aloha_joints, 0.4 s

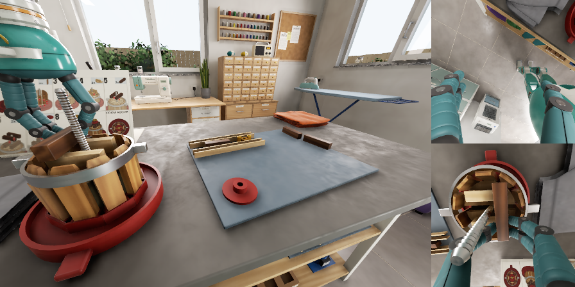R joints 104 32 -87 69 104 -82 -7, 531 -29 979, 0 0 -100, 43 90 0, 15, tips 0 -17 145, 12 15 147, -12 15 146. L joints 103 112 -63 120 -58 108 -52, 275 391 1181, 0 0 -100, 0 -100 0, 126, tips 0 75 145, 12 -74 147, -12 -74 147. Torso joints 484. Base. Head -42 26. Camera 176 -62 1071, 67 -61 -44, -67 -74 0
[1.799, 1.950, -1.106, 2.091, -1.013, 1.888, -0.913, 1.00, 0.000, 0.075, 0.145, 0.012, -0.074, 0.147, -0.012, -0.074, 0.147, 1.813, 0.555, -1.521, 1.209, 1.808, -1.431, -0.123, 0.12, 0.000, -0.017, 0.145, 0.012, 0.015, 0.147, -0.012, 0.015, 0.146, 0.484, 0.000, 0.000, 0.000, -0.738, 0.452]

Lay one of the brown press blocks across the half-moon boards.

[1.799, 1.950, -1.106, 2.091, -1.012, 1.889, -0.913, 1.00, 0.000, 0.075, 0.145, 0.012, -0.074, 0.147, -0.012, -0.074, 0.147, 1.814, 0.556, -1.521, 1.209, 1.808, -1.431, -0.123, 0.18, 0.000, -0.022, 0.146, 0.012, 0.019, 0.147, -0.012, 0.019, 0.147, 0.484, 0.000, 0.000, 0.000, -0.737, 0.452]
